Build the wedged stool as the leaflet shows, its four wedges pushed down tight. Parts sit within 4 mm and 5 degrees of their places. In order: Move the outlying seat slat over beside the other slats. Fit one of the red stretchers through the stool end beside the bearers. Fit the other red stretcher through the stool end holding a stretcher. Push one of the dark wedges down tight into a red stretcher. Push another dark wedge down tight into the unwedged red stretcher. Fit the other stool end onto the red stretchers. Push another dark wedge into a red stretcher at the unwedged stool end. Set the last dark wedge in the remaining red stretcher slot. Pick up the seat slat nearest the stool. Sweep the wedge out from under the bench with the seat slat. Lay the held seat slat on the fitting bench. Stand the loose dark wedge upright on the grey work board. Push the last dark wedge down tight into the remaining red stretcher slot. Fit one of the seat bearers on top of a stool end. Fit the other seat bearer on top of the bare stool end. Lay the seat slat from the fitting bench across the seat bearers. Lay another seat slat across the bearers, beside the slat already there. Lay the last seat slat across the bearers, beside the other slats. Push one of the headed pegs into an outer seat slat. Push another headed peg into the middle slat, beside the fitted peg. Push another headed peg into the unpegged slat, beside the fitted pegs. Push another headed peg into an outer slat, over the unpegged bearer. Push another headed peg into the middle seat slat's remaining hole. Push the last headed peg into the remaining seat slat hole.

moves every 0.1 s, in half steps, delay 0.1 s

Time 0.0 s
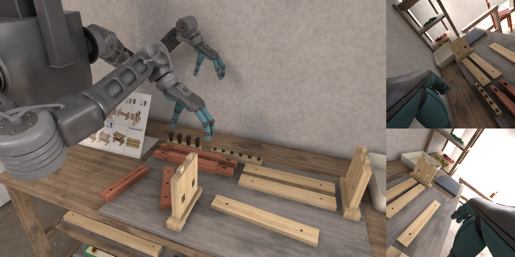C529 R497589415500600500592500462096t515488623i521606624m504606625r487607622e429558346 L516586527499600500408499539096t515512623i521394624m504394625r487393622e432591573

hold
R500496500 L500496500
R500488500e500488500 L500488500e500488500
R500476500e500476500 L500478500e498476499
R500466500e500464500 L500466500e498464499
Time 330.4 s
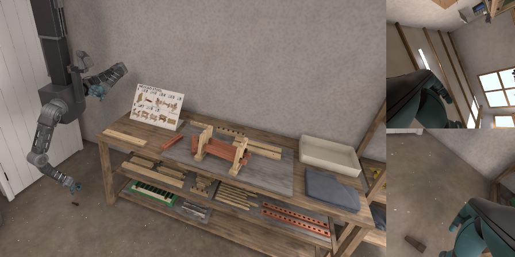C532 R280908615495599487530514594025t515519624i515575626m506543574r490541566e260776563 L367665587562500421569547554022t516479624i515428625m507457574r490460566e363666729

Re502504501
hold
hold
R500504500 L500506500
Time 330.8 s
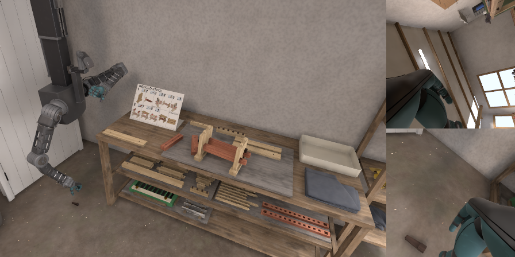C532 R280909615495599487530514594025t515519624i515575626m506543574r490541566e260776563 L367665587562500421569547554022t516479624i515428625m507457574r490460566e363667729

R500516500e499516502 L500518500e500516500
R502532501e497532501 L500534500e500532500
R499548502e506546500 L500548500e502546501
R498556499e517552505 L500556500e504552500
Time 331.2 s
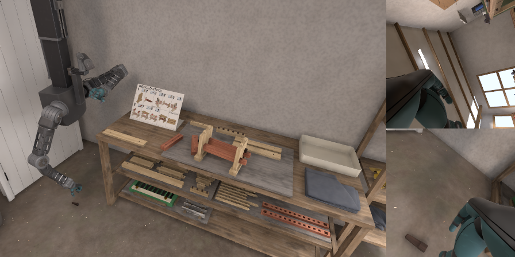C532 R280915615495599487530514594025t515519624i515575626m506543574r490541566e261782563 L367672587562500421569547554022t516479624i515428625m507457574r490460566e363673729

R501552498e501548507 L500550500e503548499
R502546501e499544502 L500544500e500544500
R497544501e503544499 L500544500e500544500
R498544499e498542499 L500544500e500544500
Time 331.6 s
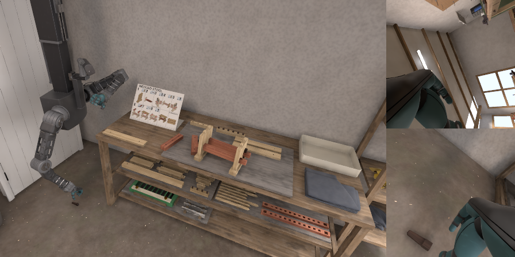C532 R280925615495599487530514594025t515519624i515575626m506543574r490541566e262792564 L367682587562500421569547554022t516479624i515428625m507457574r490460566e364682728

R501540498e497542497 L500540500e500542500
R500532500e490536492 L500530500e496536500
R500518500e490522494 L500516500e496522500
Re493506497
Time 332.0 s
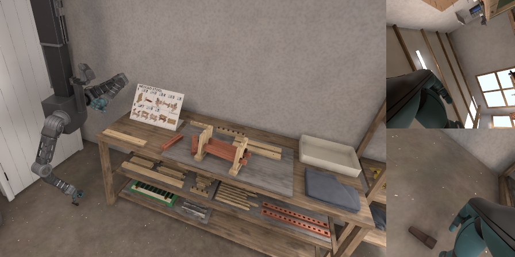C532 R280932615495599487530514594025t515519624i515575626m506543574r490541566e260800563 L367688587562500421569547554022t516479624i515428625m507457574r490460566e363690729

L500500500
hold
hold
R495512502499502502500t500504500i500496499
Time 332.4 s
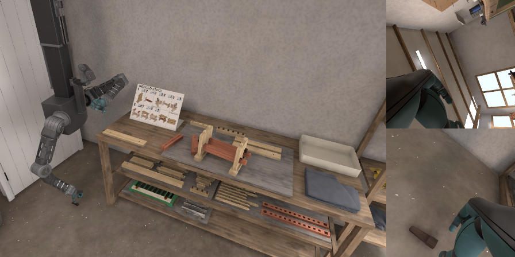C532 R280932615495599487530514594025t515519624i515575626m506543574r490541566e260799563 L368688587562500421569547554022t516479624i515428625m507457574r490460566e363690729

R487524505500506504500i500495499r500500499
R486530507502506505500t500510499i501489498m500500498r500500498
R485530509504506506500t500502500i500497500m500501500r500500499
R486528507502504505500t501509498i501491498m500500498r500500498
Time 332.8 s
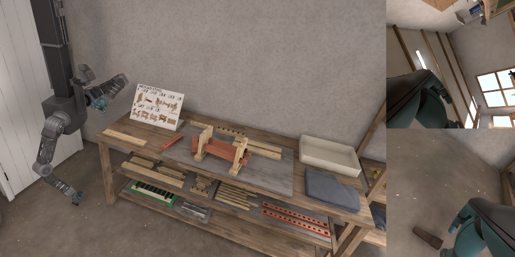C532 R278937616491599489533514593014t515526624i516567624m506543573r490541565e258803571 L367688587562500421569547554022t516479624i515428625m507457574r490460566e363690729

R490524504500504504500t500497501i500504501m500500501r500500501
R496522500m500500501
R498518499i499506501
R497516501
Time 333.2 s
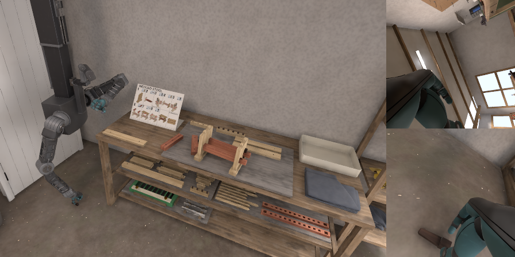C532 R276942616489599489535514593018t515523624i516570625m506544574r490541566e258805579 L368688587562500421569547554022t516479624i515428625m507457574r490460566e363690729

R497516501t500499500
R500518500
R500518500
R500518500
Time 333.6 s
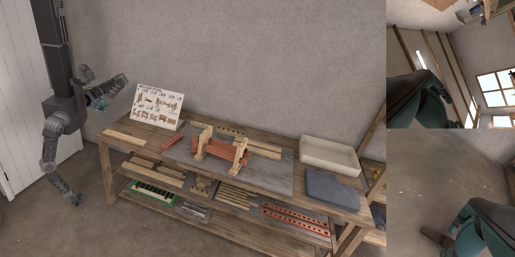C532 R276945616489599489535514593019t515523624i515571625m506544574r490541566e260807585 L367688587562500421569547554022t516479624i515428625m507457574r490460566e363690729

R499516502
hold
hold
hold
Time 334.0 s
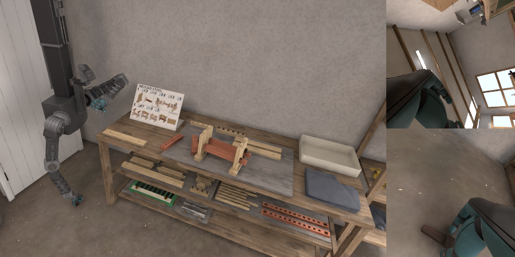C532 R276947617489599489535514593019t515523624i515571625m506544574r490541566e263809589 L367688587562500421569547554022t516479624i515428625m507457574r490460566e363690729

hold
R502500496501500503500t500505500i500496500
R502502496
Rt500505500
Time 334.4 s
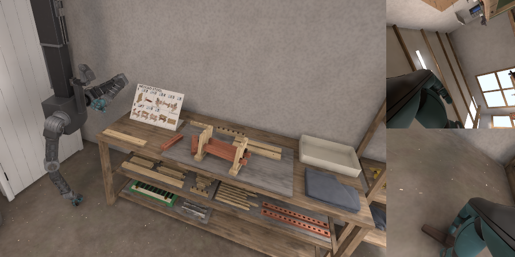C532 R276947616488599489534514593015t515526624i515568625m506544574r490541566e264809588 L367688587562500421569547554022t516479624i515428625m507457574r490460566e363690729

R501500498t500505500i500496500
Rt500504500i500496500
Rt500504500i500496500
Rt500504500i500496500
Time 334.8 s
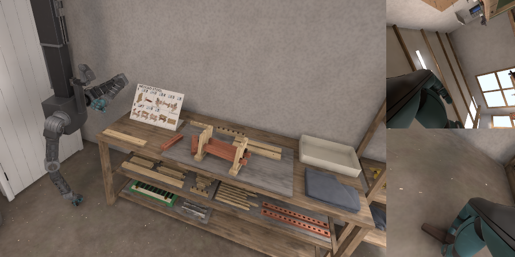C532 R276947616488599489534514593008t515531624i515564625m506544574r490541566e264809588 L367688587562500421569547554022t516479624i515428625m507457574r490460566e363690729

Rt500504500i500496500
Rt500505500i501496500
Rt500504499i500497499
R501492498t501510497i502491497m500500498r500500498
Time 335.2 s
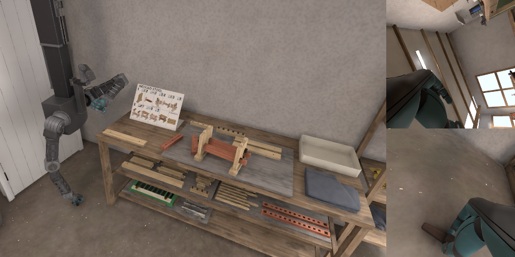C532 R276947616488599489534514593005t515533625i516562626m506544574r490541566e264809588 L367688587562500421569547554022t516479624i515428625m507457574r490460566e363690729

R501484498t501516494i502485494m500500497r500500497
R501480498i503484494
R501478498t501516494i502483494m500500497r500500497
R510476497503500499500m500500497r500500497
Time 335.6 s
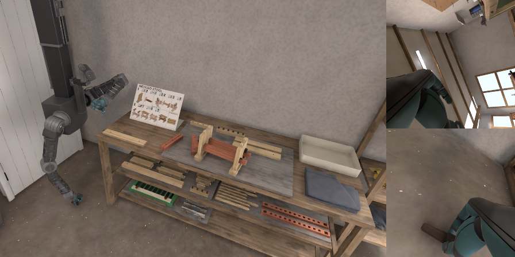C532 R276943616488599489534514593003t515535624i516561625m506544571r490541563e260806582 L367688587562500421569547554022t516479624i515428625m507457574r490460566e363690729

R515472495503500497500m500500497e492484456
R525466491504500495500m500500497r500501497e494480446
R532458485505500493500e494476441
R537454483505500493500m500500497r500501497
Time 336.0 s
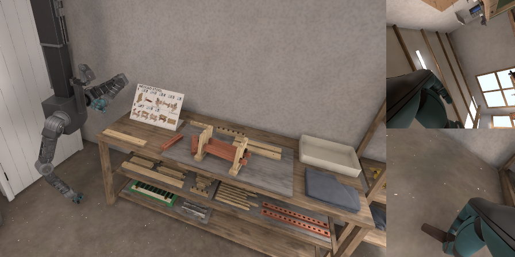C532 R281936614491599492535511593003t515535624i515561625m507544567r490541559e258802571 L367688587562500421569547554022t516479624i515428625m507457574r490460566e363690729

R537452483505500493500
R540454486506500492500t502516495m500500497r500501498
R538454487506500492500
R531460489505500493500
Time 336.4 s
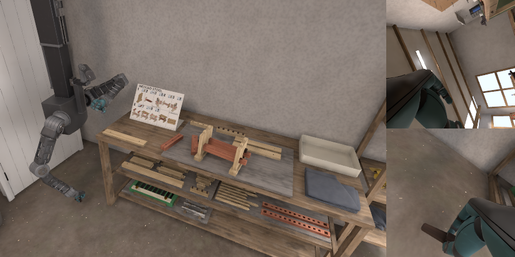C532 R289927611496600495535506593003t515535624i515561625m507544564r490542557e258797560 L367688587562500421569547554022t516479624i515428625m507457574r490460566e363690729

R524470488504500495500m500501498r500501499
R516484493
hold
hold
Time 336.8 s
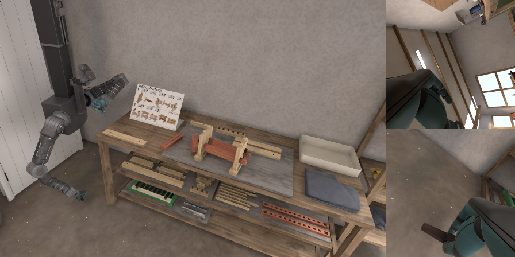C532 R293922609499600497535503594003t515535624i515561625m507545562r490543556e258795557 L367688587562500421569547554022t516479624i515428625m507457574r490460566e363690729

R499500502
hold
hold
R501496498 L500496500
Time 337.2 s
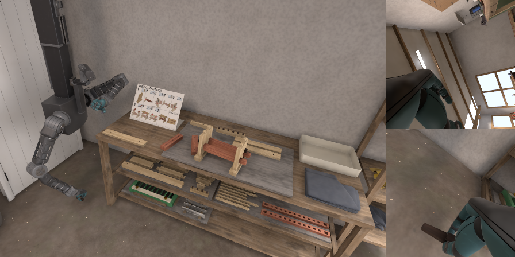C532 R293922610499600497535503594003t515535624i515561625m507545562r490543556e258795557 L367688587562500421569547554022t516479624i515428625m507457574r490460566e363690729

R500490500e504490495 L500490500e500490500
R500484500e505482498 L500482500e500482500
R502478501e502476501 L500478500e500474500
R502472501e499472502 L500472500e500470500
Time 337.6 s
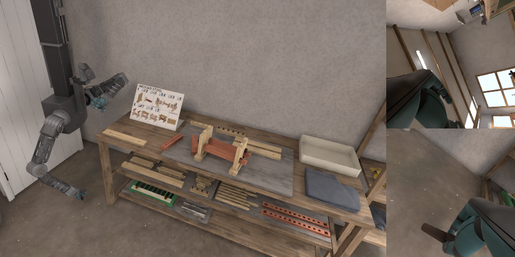C532 R293919609499600497535503594003t515535624i515561625m507545562r490543556e259791556 L367685587562500421569547554022t516479624i515428625m507457574r490460566e363686729

R500464500e499464502 L500464500e500464500
R500458500e500456500 L500458500e500458500
R500452500e502452494 L500454500e500454500
R500446500e503450488 L500448500e497452501
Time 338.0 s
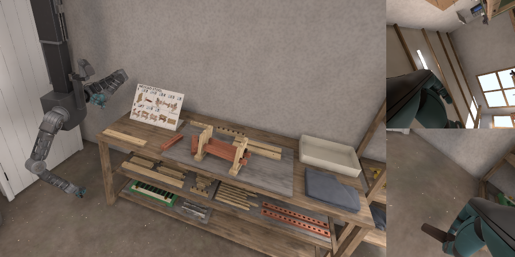C532 R293910610498600497535503594003t515535624i515561625m507545562r490543556e259783555 L367676587562500421569547554022t516479624i515428625m507457574r490460566e363678729

R500450500e502452490 L500448500e497454501
R500454500e502456494 L500452500e499458502
R500458500e501458498 L500458500e500460500
R500460500e498460504 L502462501e502460501
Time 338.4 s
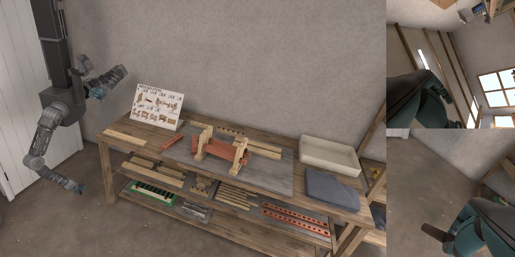C532 R293900610498600497535503594003t515535624i515561625m507545562r490543556e259773554 L367666587562500421569547554022t516479624i515428625m507457574r490460566e363669729

R500458500e499458502 L500460500e500458500
R499458502e499458502 L500460500e500458500
R500458500e500458500 L500456500e500458500
R500460500e499458502 L500460500e500458500
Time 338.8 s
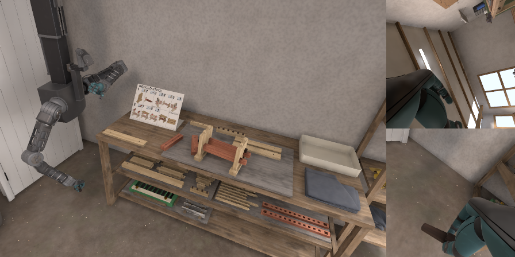C532 R293890610498600497535503594003t515535624i515561625m507545562r490543556e259764554 L367656587562500421569547554022t516479624i515428625m507457574r490460566e363660729

R500456500e501456498 L500456500e500458500
R500458500e500458500 L500458500e500458500
R500460500e499458502 L500458500e500458500
R500458500e500458500 L500458500e500458500
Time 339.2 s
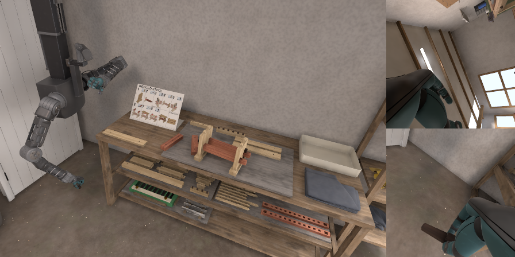C532 R293883609499600497535503594003t515535624i515561625m507545562r490543556e259756554 L367649587562500421569547554022t516479624i515428625m507457574r490460566e363651729

R499456502e501456498 L500456500e500458500
R500456500e500456500 L500458500e500458500
R501458498e499458502 L500460500e500458500
R500460500e499458502 L500460500e500458500
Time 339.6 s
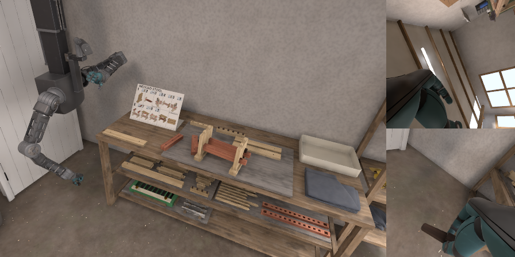C532 R293874609499600497535503594003t515535624i515561625m507545562r490543556e259747554 L367640587562500421569547554022t516479624i515428625m507457574r490460566e363642729

R499460502e499460502 L500460500e500458500
R500460500e499458502 L500458500e500458500
R500456500e501456498 L500456500e500458500
R500456500e501456498 L500456500e500458500
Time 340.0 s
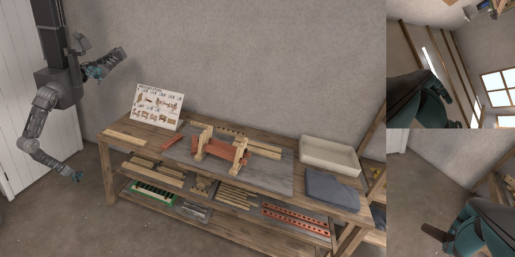C532 R293865610498600497535503594003t515535624i515561625m507545562r490543556e259738554 L367631587562500421569547554022t516479624i515428625m507457574r490460566e363633729

R500458500e500458500 L500458500e500458500
R500460500e499460502 L500460500e500458500
R500458500e501458498 L500458500e500458500
R500458500e500458500 L500458500e500458500
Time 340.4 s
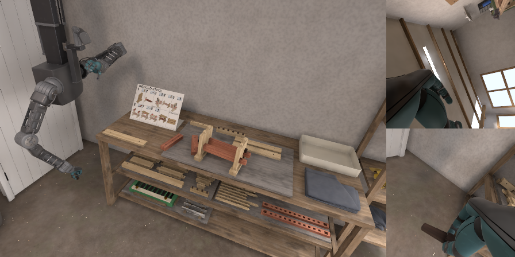C532 R293856610498600497535503594003t515535624i515561625m507545562r490543556e259729554 L367622587562500421569547554022t516479624i515428625m507457574r490460566e363624729

R501456498e500456500 L500456500e500458500
R500456500e500456500 L500456500e500456500
R500456500e500456500 L500456500e500456500
R500458500e499458502 L500458500e500458500
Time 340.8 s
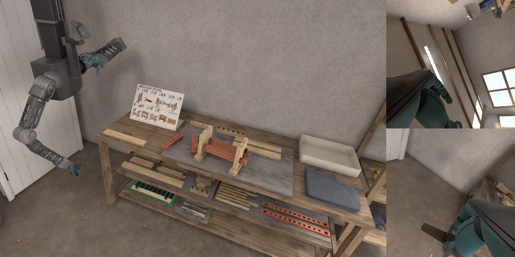C532 R293847610498600497535503594003t515535624i515561625m507545562r490543556e259720554 L367613587562500421569547554022t516479624i515428625m507457574r490460566e363615729

R500456500t503516494e500456500 L500456500e500458500
R500456500e501456498 L500456500e500456500
R500458500e499458502 L500458500e500458500
R500458500e499458502 L500460500e500458500
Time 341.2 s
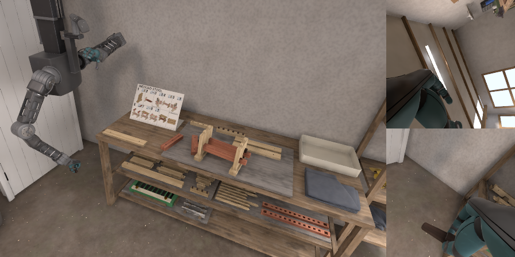C532 R293837609499600497535503594003t516535624i515561625m507545562r490543556e259711554 L367603587562500421569547554022t516479624i515428625m507457574r490460566e363606729

R499458502e499458502 L500458500e500458500
R500458500e500458500 L500456500e500456500
R500458500e500458500 L500458500e500458500
R500460500e499458502 L500460500e500458500
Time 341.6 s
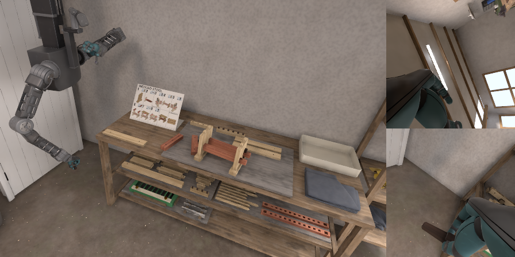C532 R293829610498600497535503594003t516535624i515561625m507545562r490543556e259702554 L367595587562500421569547554022t516479624i515428625m507457574r490460566e363597729

R500466500e498462510 L500466500e503462499
R500472500e497468514 L500472500e503466499
R500480500e497478507 L500480500e503476499
R500486500e499486502 L500488500e500486500
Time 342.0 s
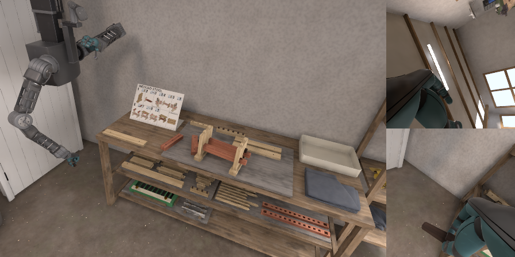C532 R293823610499600497535503594003t516535624i515561625m507545562r490543556e258695556 L367589587562500421569547554022t516479624i515428625m507457574r490460566e363590729

Re501494498 L500494500
hold
hold
hold
R513482490500502500500
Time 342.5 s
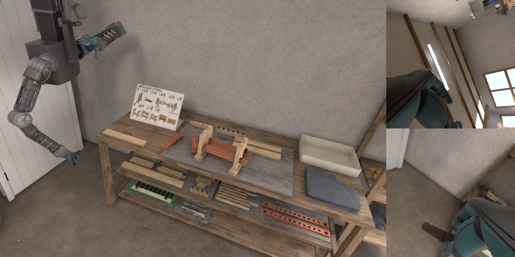C532 R293822610498600497535503594003t516535624i515561625m507545562r490543556e258695556 L367588587562500421569547554022t516479624i515428625m507457574r490460566e363590729

R528464479500504500500
R544444466500504500500
R553430461501504498500t501515495i503483494
R558420459501506498500
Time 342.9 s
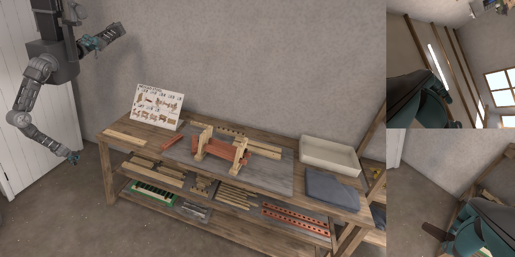C532 R299814605498600497537503593003t516535624i515561625m507545562r490543556e264687545 L367588587562500421569547554022t516479624i515428625m507457574r490460566e363590729

R559418457502506501500
R561416456502508501500
R561416456503508499500
R559416455503506499500
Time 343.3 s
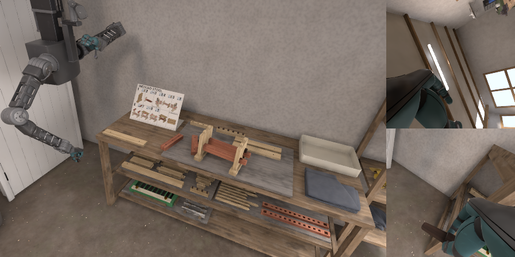C532 R311797596499600498542502591003t516535624i516561625m507545562r490543556e269674533 L367588587562500421569547554022t516479624i515428625m507457574r490460566e363590729

R559418455501506498500
R561418456500506500500
R561418456502506501500
R561416456503506499500
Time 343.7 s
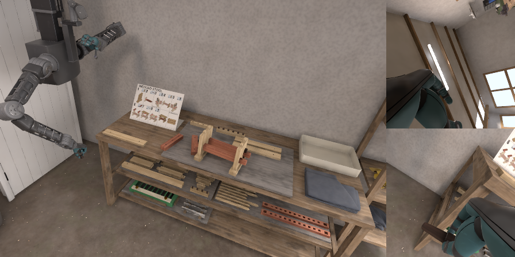C532 R324780586499600498546502589003t516535624i516561625m507545562r490543556e272661525 L367588587562500421569547554022t516479624i515428625m507457574r490460566e363590729

R562414459501508498500
R562414465501508498500
R562412469503508499500
R562410476502512501500
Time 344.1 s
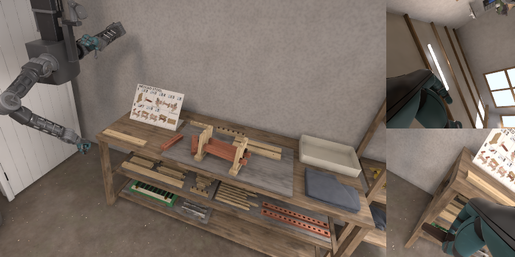C532 R337762578500600499550500586003t516535624i516561625m507545562r490543556e275647521 L367588587562500421569547554022t516479624i515428625m507457574r490460566e363590729

R561408484500518500500
R559406498500522500500
R558408511500524500500
R560414527501524498500
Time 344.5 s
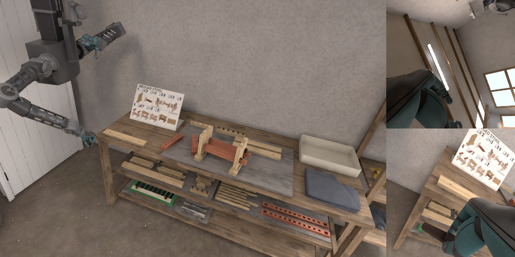C532 R349742576500600500561501579003t516535624i516561625m507545562r490543556e277636519 L367588587562500421569547554022t516479624i515428625m507457574r490460566e363590729

R562422543501524498500
R562440564502520501500
R561458579502516501500
R556474586500514500500
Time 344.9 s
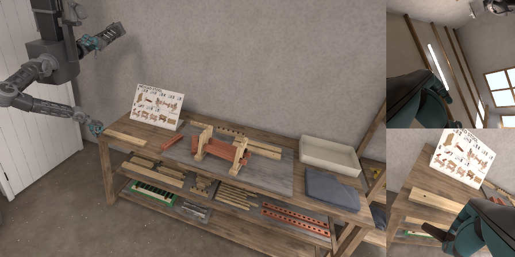C532 R362728586500600500572500569003t516535624i516561625m507545562r490543556e280646520 L367588587562500421569547554022t516479624i515428625m507457574r490460566e363590729

R550482579500512500500
R537488563500508500500
R526492543501504498500
R512496522501502498500
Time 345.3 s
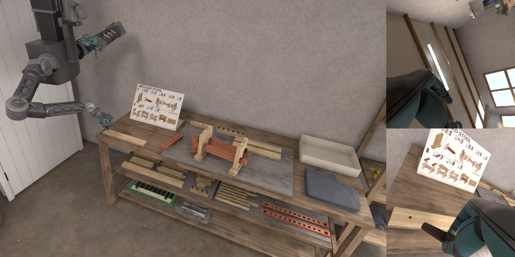C532 R371724601500600500577500564003t516535624i516561625m507545562r490543556e286663526 L368588587562500421569547554022t516479624i515428625m507457574r490460566e363589729

hold
hold
hold
hold
hold
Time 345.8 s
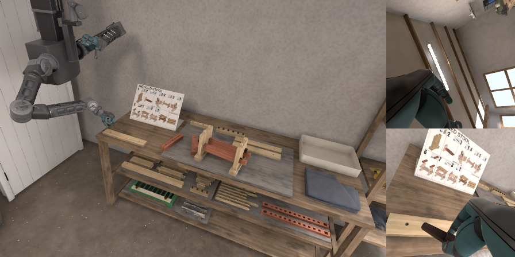C532 R372724602500600500577500563003t516535624i516561625m507545562r490543556e287665527 L367588587562500421569547554022t516479624i515428625m507457574r490460566e363590729

R500494500 L500494500
R500482500e503482499 L500482500e500482500
R500468500e503466499 L500468500e500468500
R503458499e502458501 L500458500e500458500
R500452500e503456499 L500452500e500456500
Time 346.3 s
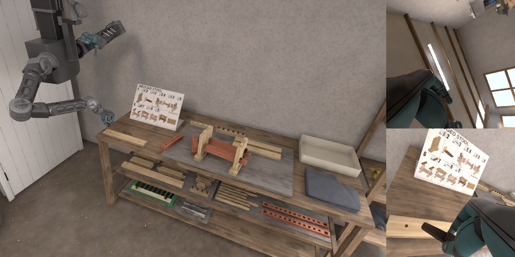C532 R372718602500600500577500563003t516535624i516561625m507545562r490543556e287659527 L367582587562500421569547554022t516479624i515428625m507457574r490460566e363584729

R500450500e503456499 L500450500e498454499
R500454500e502458501 L500454500e500458500
R500458500e502458501 L500458500e500458500
R500458500e502458501 L500458500e500458500
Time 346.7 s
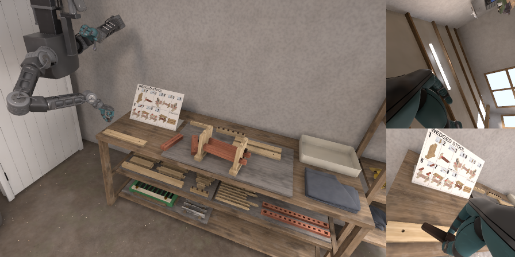C532 R372709602500600500577500563003t516535624i516561625m507545562r490543556e287649526 L367573587562500421569547554022t516479624i515428625m507457574r490460566e363575729

R500460500e502460501 L500460500e500460500
R500462500e502462501 L500462500e502462501
R500460500e502462501 L500462500e500460500
R500462500e500462500 L500462500e500460500
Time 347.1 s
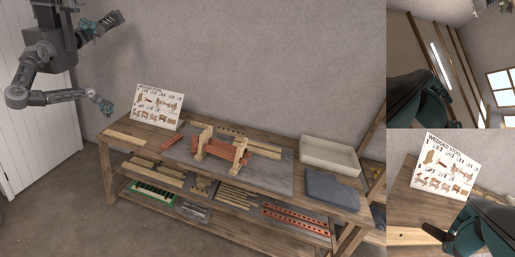C532 R372700602500600500577500563003t516535624i516561625m507545562r490543556e287641526 L367565587562500421569547554022t516479624i515428625m507457574r490460566e363566729

R500460500t500515495e500460500 L500460500e500460500
R500460500e502460501 L500460500e502460501
R500460500e502460501 L500460500e502460501
R500460500e502460501 L500460500e500460500
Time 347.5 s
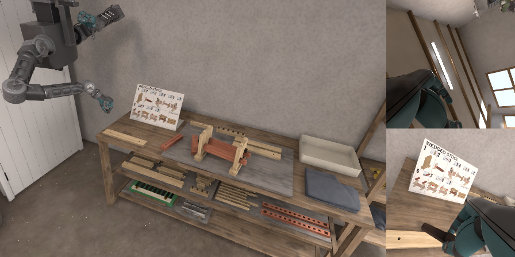C532 R372691602500600500577500563003t515535624i516561625m507545562r490543556e287633526 L367556587562500421569547554022t516479624i515428625m507457574r490460566e363558729

R500462500e500462500 L500462500e500460500
R500462500e500462500 L500462500e500460500
R500464500e499462502 L500464500e503462499
R500470500e501464503 L500470500e504464500
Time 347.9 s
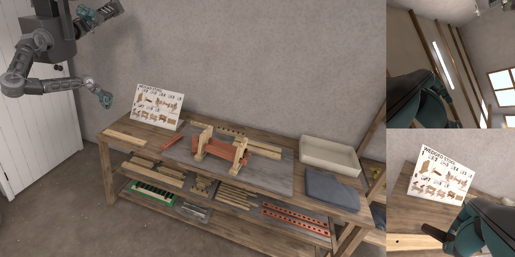C532 R372684602500600500577500563003t515535624i516561625m507545562r490543556e287624526 L367548587562500421569547554022t516479624i515428625m507457574r490460566e363550729

R500482500e501476503 L500482500e503476499
hold
hold
hold
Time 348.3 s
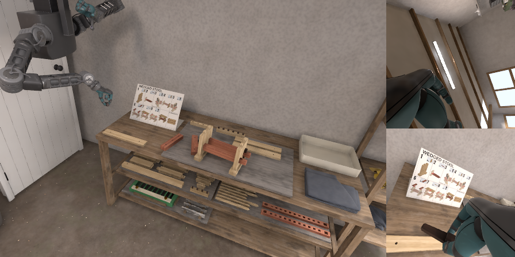C532 R372681602500600500577500563003t515535624i516561625m507545562r490543556e287622527 L367546587562500421569547554022t516479624i515428625m507457574r490460566e363547729

hold
hold
B501499501
B505498503
B510498506
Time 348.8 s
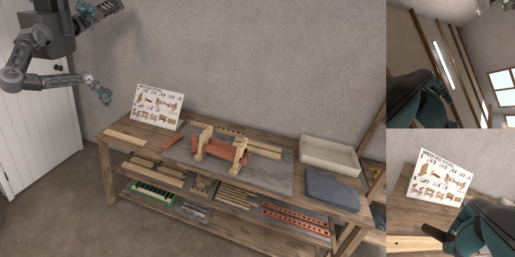C532 R372681602500600500577500564003t515535624i516561625m507545562r490543556e288621526 L368545587562500421569547554022t516479624i515428625m507457574r490460566e364547728

B516496510
B522494514
B527492518
B532490521
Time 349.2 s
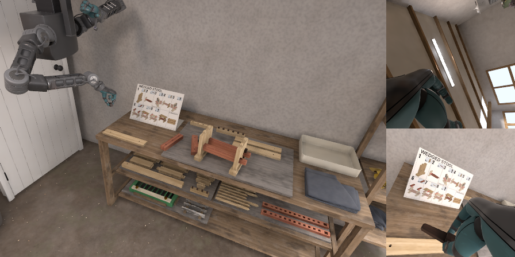C532 R381681603500600500575500566003t515535624i516561625m507545562r490543556e301621524 L377545588564500423567547557022t516479624i515428625m507457574r490460566e369547729

B538488524
B543486527
Rt503515495 B547483530
B550480533
